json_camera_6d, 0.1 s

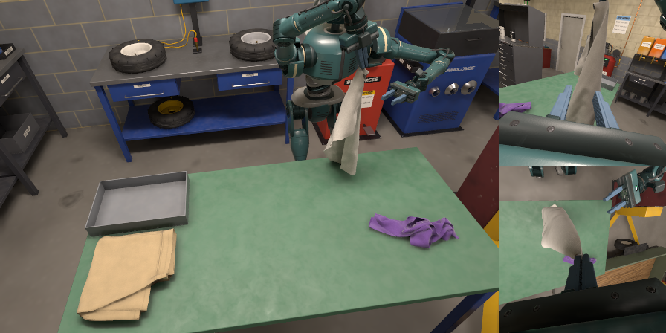R 382 -345 1041, 39 68 62, 88 -48 -3, 2. L 565 -271 1255, -81 42 -40, -58 -53 62, 37. Base. Camera 1823, -5 -73 -69
{"right": {"position": [0.382, -0.345, 1.041], "rotation": [-0.281, -0.558, 0.781, 0.878, -0.479, -0.026], "gripper": 0.002}, "left": {"position": [0.565, -0.271, 1.255], "rotation": [-0.049, -0.736, -0.676, -0.579, -0.530, 0.619], "gripper": 0.037}, "base": [0.000, 0.000, 0.000]}

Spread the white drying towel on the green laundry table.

{"right": {"position": [0.387, -0.338, 1.048], "rotation": [-0.334, -0.524, 0.784, 0.857, -0.514, 0.021], "gripper": 0.000}, "left": {"position": [0.574, -0.274, 1.268], "rotation": [-0.050, -0.736, -0.676, -0.608, -0.514, 0.605], "gripper": 0.037}, "base": [0.000, 0.000, 0.000]}
